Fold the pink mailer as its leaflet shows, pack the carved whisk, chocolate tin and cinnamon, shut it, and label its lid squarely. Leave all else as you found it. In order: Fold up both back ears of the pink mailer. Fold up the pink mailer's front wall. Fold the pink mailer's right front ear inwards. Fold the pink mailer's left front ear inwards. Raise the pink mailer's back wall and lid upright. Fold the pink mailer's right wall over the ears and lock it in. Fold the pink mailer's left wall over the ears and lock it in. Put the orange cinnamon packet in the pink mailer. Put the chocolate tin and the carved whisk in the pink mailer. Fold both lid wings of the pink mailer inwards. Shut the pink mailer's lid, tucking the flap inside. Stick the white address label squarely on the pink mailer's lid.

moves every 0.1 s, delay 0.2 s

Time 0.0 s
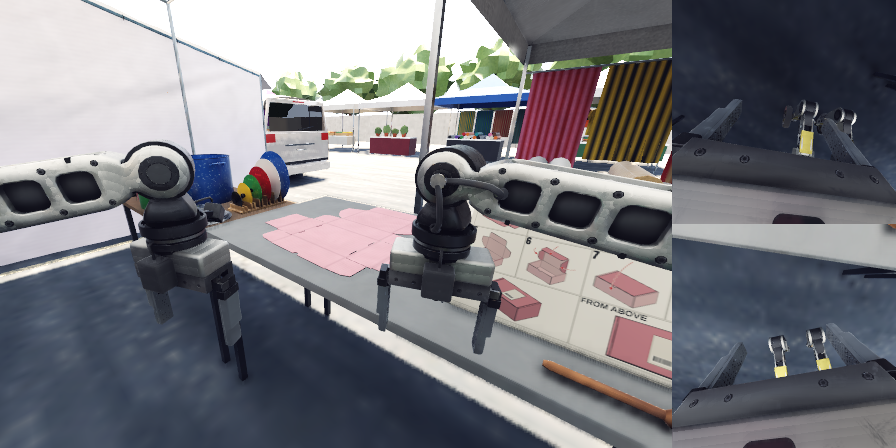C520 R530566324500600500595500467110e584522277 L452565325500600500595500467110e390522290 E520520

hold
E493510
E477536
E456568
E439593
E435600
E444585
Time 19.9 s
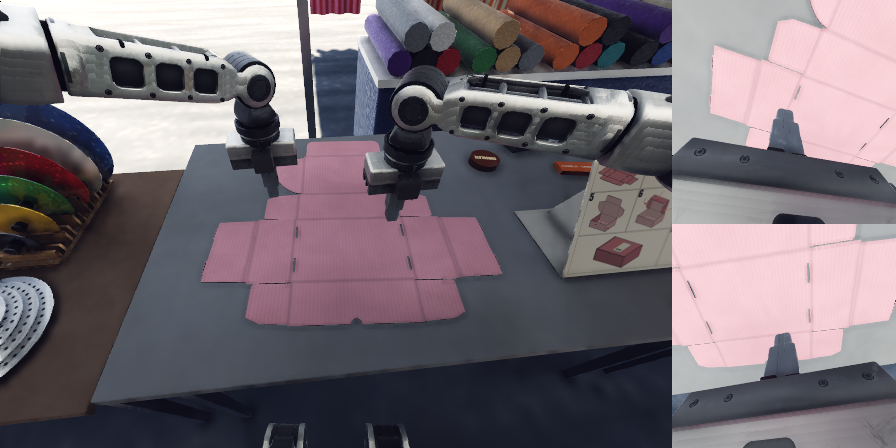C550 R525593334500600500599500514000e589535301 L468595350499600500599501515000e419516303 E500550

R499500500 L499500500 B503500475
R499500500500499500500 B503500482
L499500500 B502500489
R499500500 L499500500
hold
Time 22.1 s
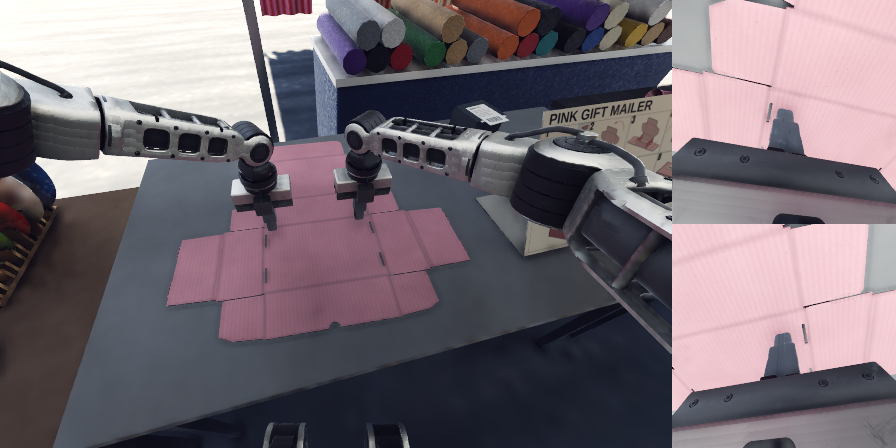C550 R512619357500600500598500518000e561548307 L463620349500600500598501518000e419529304 E500550

R500508501 L500508500
R500517501 L500517501
R500519500 L500519501
R501514499 L501514501500502500500
R505508494500507500500 L504507507500508500500
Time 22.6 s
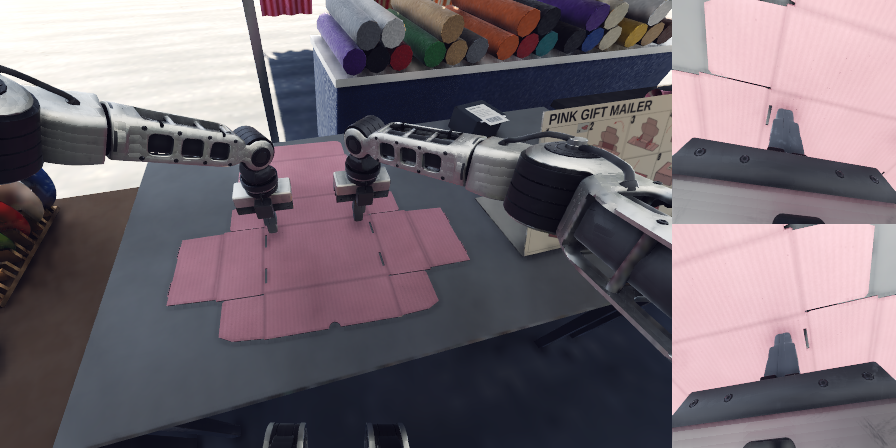C550 R512623358500600500598500517000e559550306 L463623349500600500598501518000e420531304 E500550

R509503489500514500500e517499499 L506502513500513500500
R507501491500511500500 L505501510500511500500
R503499496 L503500504
R500489499 L500490501
R501478501 L499478501
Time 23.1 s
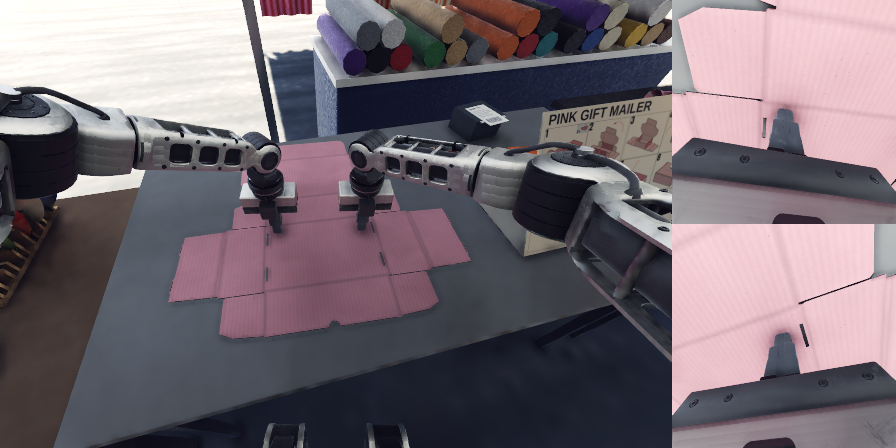C550 R514627355500600501600500505000e563551306 L464627353499600499600501504000e424536305 E500550

R508473504 L492473504
R517477509 L483477507500501500500
R532487517500498500500 L467487514500502500500e485493495
R545497524500497500500 L453496521500502500500e486501495
R552502527499497500500 L446502524500502500500e488507495
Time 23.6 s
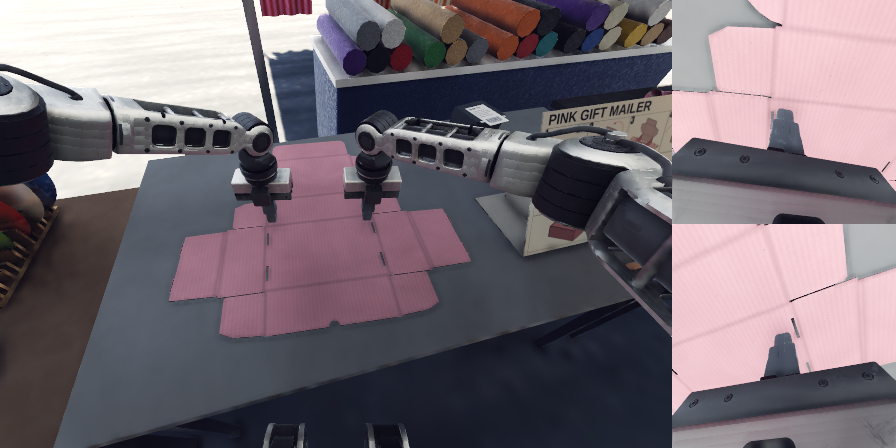C550 R518617356500600501600500504000e568547306 L461617354499600500600501503000e420530304 E500550

R551502527500498500500 L447502524500503500500
R544502523500498500500 L454502520500503500500
R535502517500498500500 L465502515
R519501510 L481501509
hold
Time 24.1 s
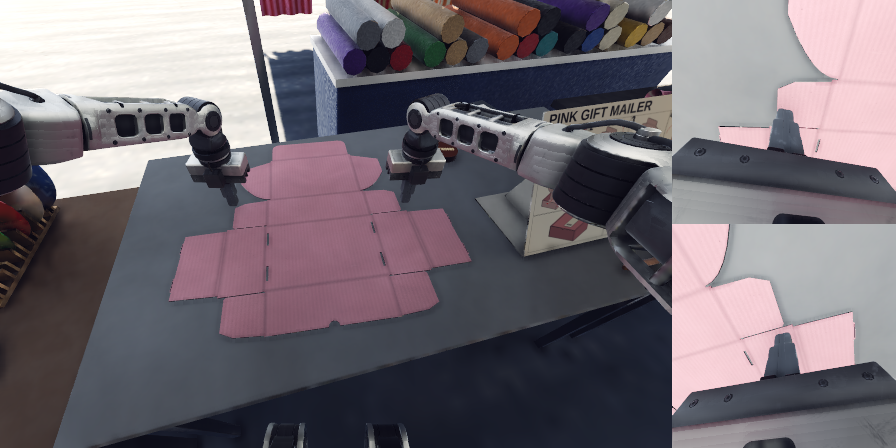C550 R543617370500600500600500509000e572546306 L435617365500600500600500498000e415534302 E500550

hold
hold
R487502494 L513502493500498500500
R472504488500499500500 L528504486500496500500
R458505483500497500500e495500501 L542505479500494500500e501490501
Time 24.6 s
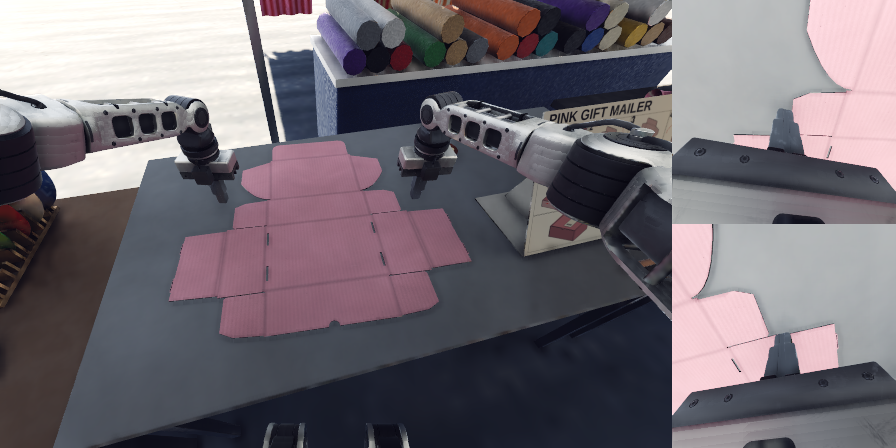C550 R548617372500600500599500510000e571546306 L430617368500600500600500498000e416536302 E500550

R450506480500497500500 L550506475500493500500e506490503
R446507477500498500500 L554507472500492500500e510492504
R449509478500498500500 L552508473500492500500e515496506
R462513484500498500500 L540513479500494500500e517500506
R476517490 L527517487500496500500e513507503
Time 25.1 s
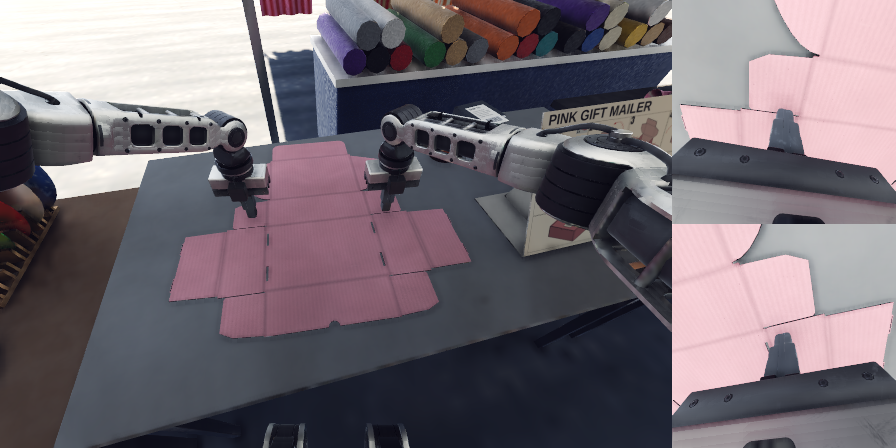C550 R526620363500600500599500514000e567547306 L452620357500600500600500509000e417532303 E500550

R489518496 L513519493e510510502
R497516498 L504517498
R502508497500504500500 L500509504500504500500
R504508493500508500500 L501508508500509500500
R505508490499510500500 L502508511500511500500
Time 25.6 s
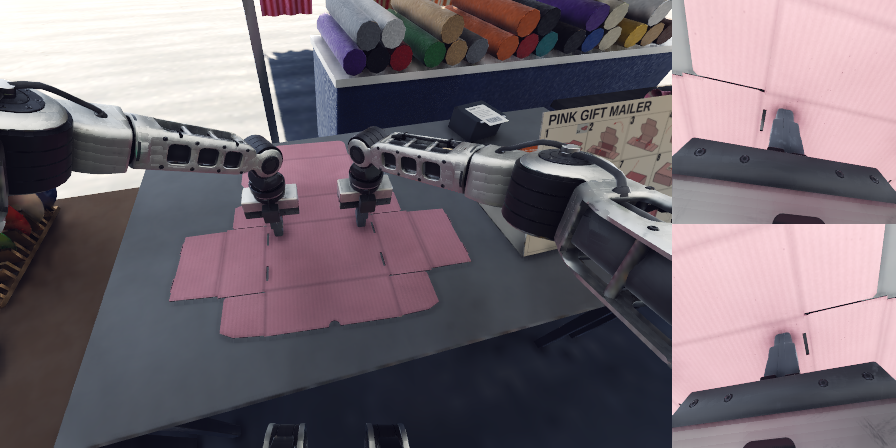C550 R514627358500600501599500515000e559551306 L465627351499600500599501515000e424534306 E500550

R505508488498510500500 L503508509499510500500
R503508490498507500500 L501508506499506500500
R502506494 L500506504500503499500
R501496496 L500497502
R502485498 L498485502
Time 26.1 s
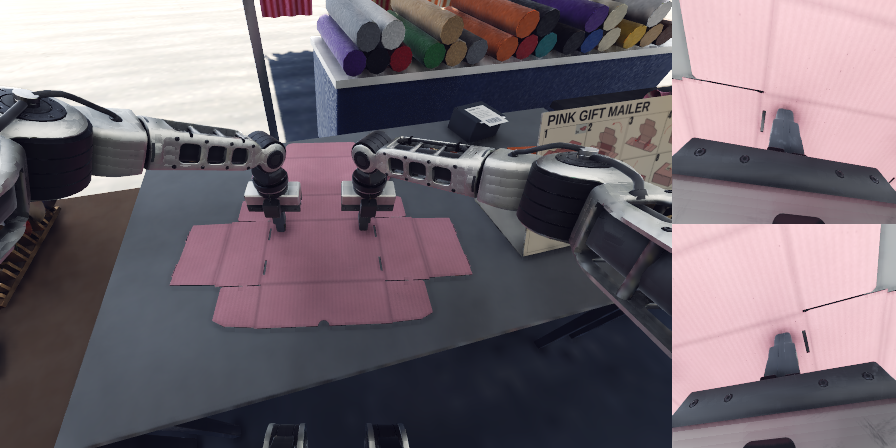C550 R516627356500600502600500500000e564551306 L466627354499600499600501501000e427537306 E500550

R509475504 L491476505
R519476508500499500500 L482476509500501500500
R534487516500498500500 L467487516500502500500
R546497522500497500500 L454497523500502500500e489503497
R553502525500497500500 L447502526500502500500e493509498
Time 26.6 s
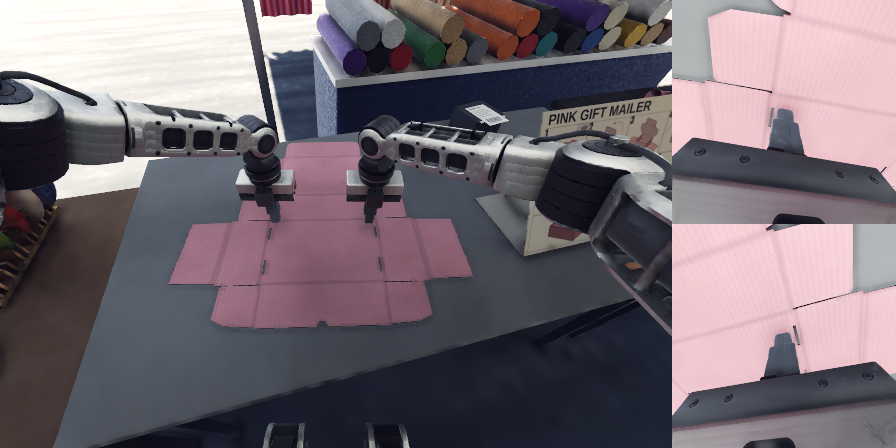C550 R520619356500600500600500500000e569548306 L463619356500600500600500499000e423532305 E500550

R552502525500497500500 L449502526500503500500e498513498
R545502521500498500500 L455502522500503500500e503512499
R535502516 L466502516
R519501509500499500500 L482501509
L494500503
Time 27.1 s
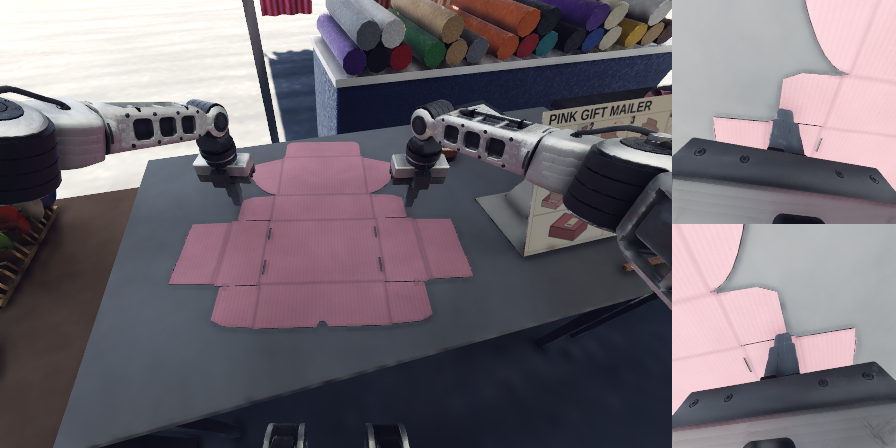C550 R545619368500600500600500505000e575547304 L437619368500600500600500495000e420537303 E500550

hold
R500500500
R500501501 L500501500
R498503505500498500500 L500504497500498500500
R496507509500496500500 L499508494500496500500
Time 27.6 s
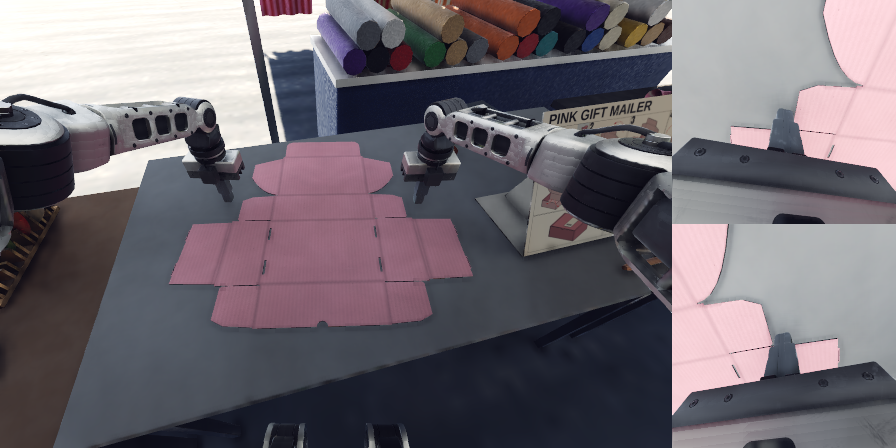C550 R550619370499600500600501506000e575547305 L432619370500600500600500494000e421538304 E500550

R495512508 L500513495
R495516503 L502516498
R496517500 L504517500
R496516500 L504515501
R494510501 L506509500
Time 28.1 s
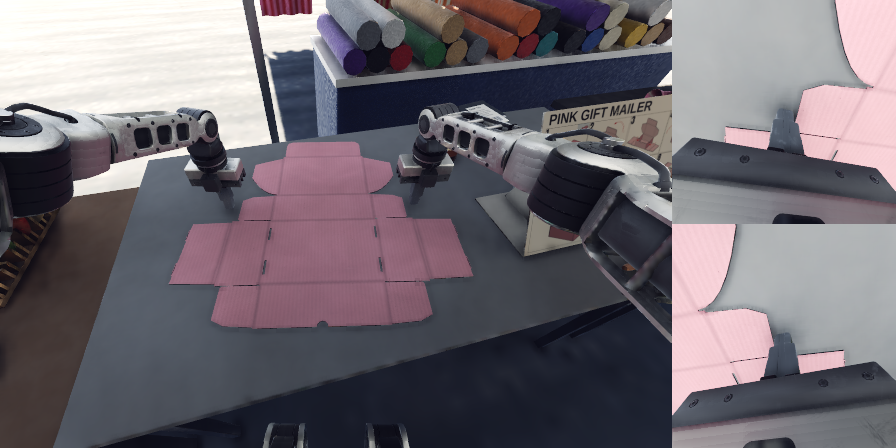C550 R548623373499600500600501510000e566549306 L433624369500600500600500498000e421541303 E500550

R492504500 L508503500
R493502500 L508502500
R496501500501500500500 L505501500501500500500
R497497500504500501500 L503497500504500499500
R496492500508500503500 L504492501508500498500
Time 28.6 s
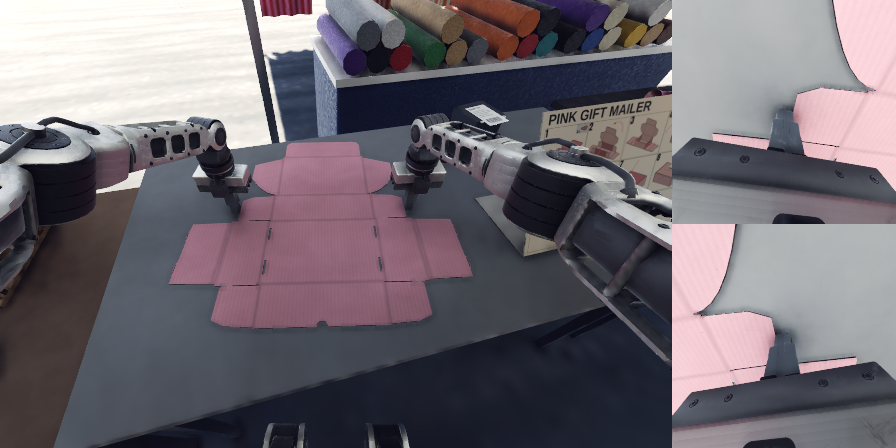C550 R546627373500600500600500510000e560551306 L435627369499600500600501498000e424544304 E500550

R495487500514501507500e554492490 L505487501514499494500
R493484499518502511500e557492485 L507484500518498490500
R488482498517503514500e549496481 L511482499518497487500
R484479498514504517500e537498483 L516479499515496484500
R478479498509504518500 L522480500511496483500
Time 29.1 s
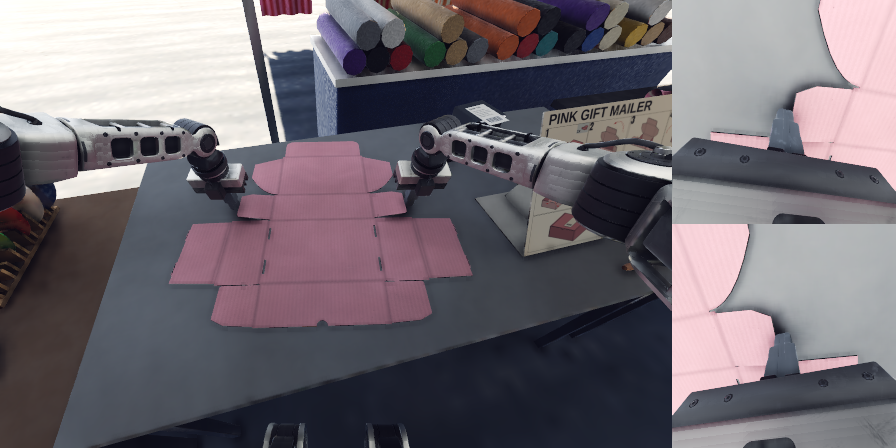C550 R545623373493598519600506508000e581549302 L435623369505598519600495499000e409536299 E500550

R474483498504503516500 L527483500505497484500
R469489498500501513500 L532488500500499487500e500499500
R468491499497499508500 L532491501497501492500
R466494498494498504500 L535494501495502496500
R462501499491497501500 L538502501492503498500
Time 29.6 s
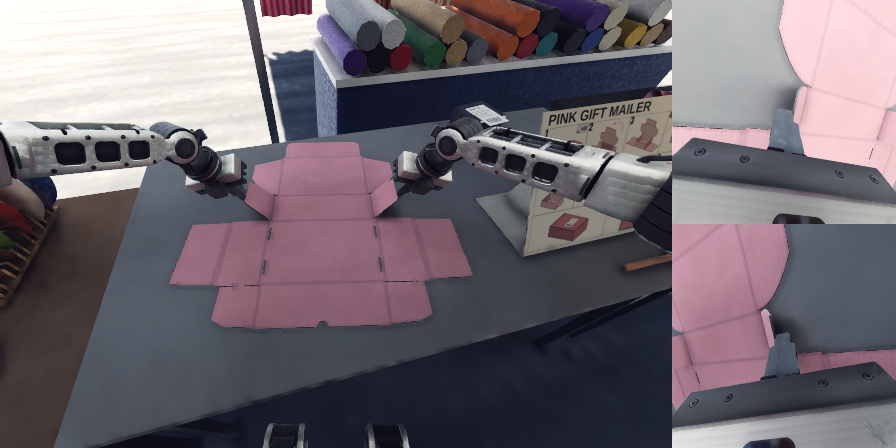C550 R535614373470589533595531504000e592549297 L446614369527590535595470504000e400533293 E500550

R462511499489496500500 L537512501489504499500
R465519500489496500500 L534520501489504500500
R472526499492497500500 L529525501492503500500
R479530499 L522529500496501500500
R487524499499500500500 L513524500
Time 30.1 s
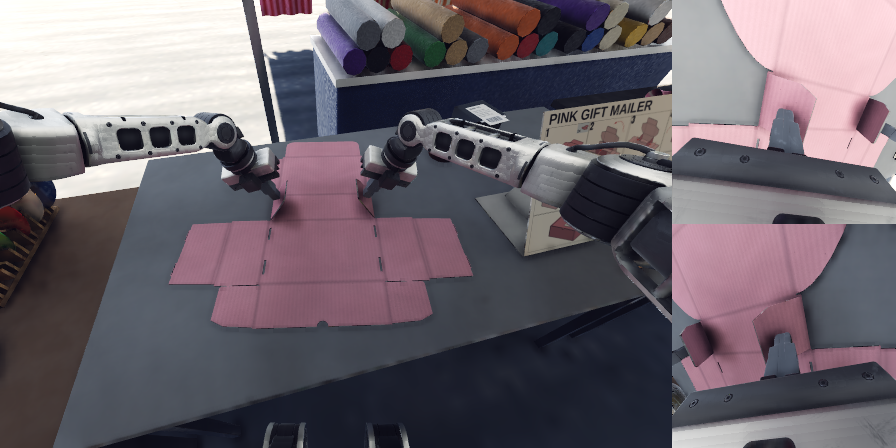C550 R516616372465592516594534504000e574551304 L465616370532593519594466503000e414538301 E500550

R495512500 L505512500500500500500
hold
hold
hold
hold
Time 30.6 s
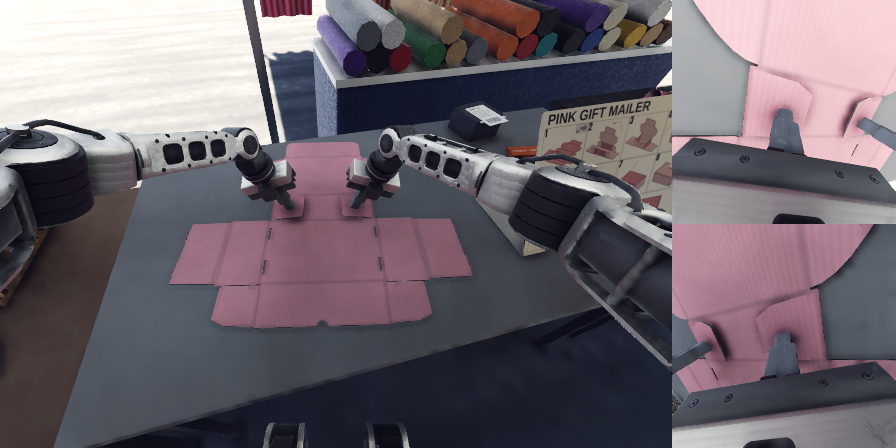C550 R510624372466593513594534503000e564555305 L470624370532593515594467504000e422544304 E500550

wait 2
R500489501501494499500e503490503 L500493501503507499500e495493501
R504473502501488497500 L498479502505515499500
R513457501502483496500 L492463503508520500500
R519451495502480495500 L487456499509524500500
R523457479503477494500 L484457491510526500500
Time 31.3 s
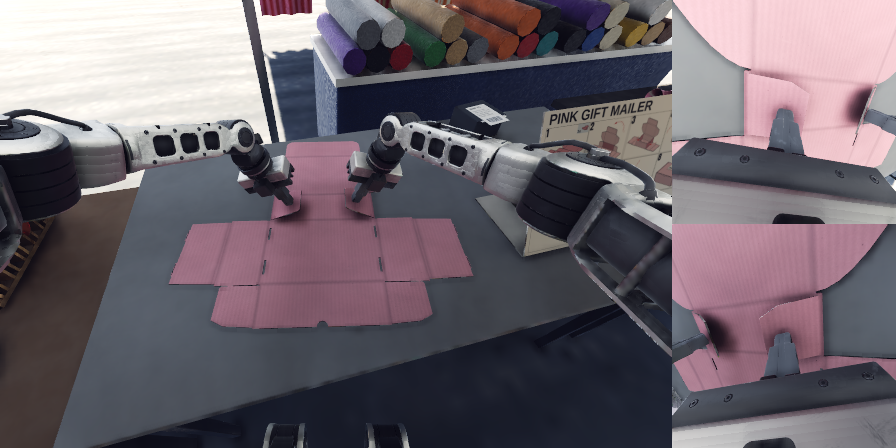C550 R511617372467594510594531515000e565551305 L470619370535593515594466489000e421542303 E500550

R522469460503474494500e548481491 L485464483510527500500e467481485
R515484445503474494500 L493476471511528500500e467486483
R504496436502474493500 L505489461510529500500e472493483
R493506433502475493500 L520503466510530500500e488501492
R486510434502475494500 L533512478510529500500
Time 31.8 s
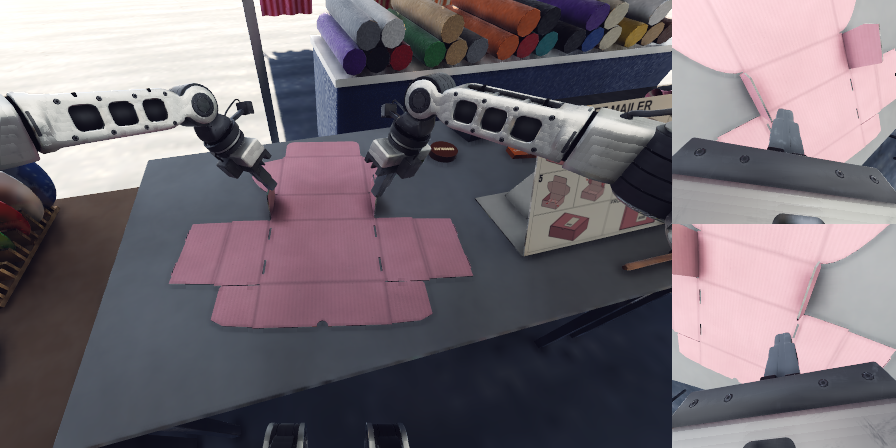C550 R521600354475597503581519556000e584541303 L464601361541590513576474440000e405532297 E500550

R483512435501475494500 L544519487510529500500
R482511435502476493500 L549521492511529499500
R481511435502476494500 L548526497511529500500
R481512437502475494500e483504507 L544530502511528500500e540522514
R480520442502474494500e473508510 L536529504509525500500
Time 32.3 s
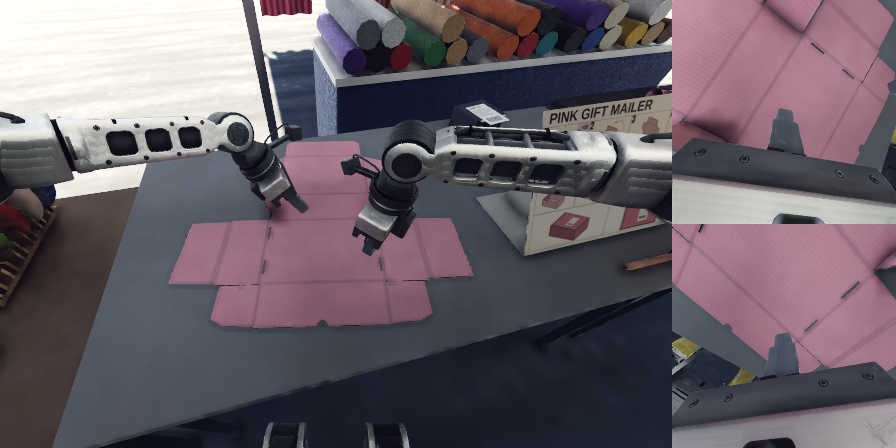C550 R514605319487599499549507587000e590542300 L485608352547588507533490406000e408537298 E500550

R477528448502474493500e463513512 L527524504507519500500
R478532461502478494500e461518509 L515514503504511500500
R481530476502483496500
R488520488501491498500
R495507496500497499500
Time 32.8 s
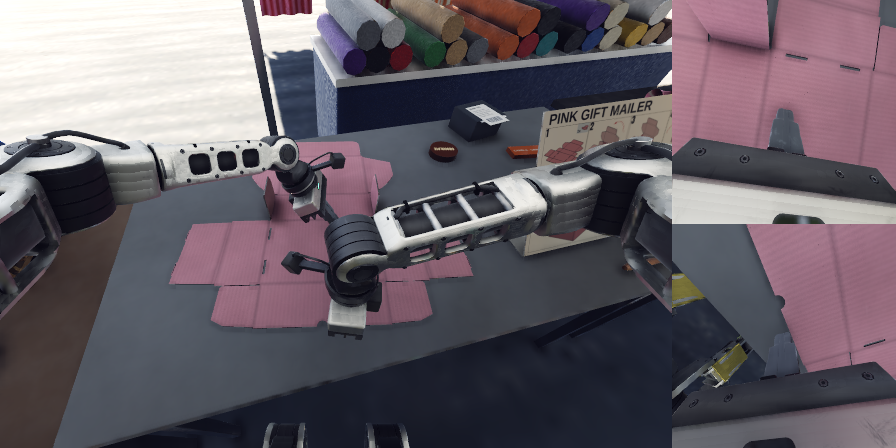C550 R503618293499600500508500600000e575548304 L499620353548588501499502400000e426547303 E500550

L500500500
hold
hold
hold
R500507502 L499510500
R500513503 L499520500
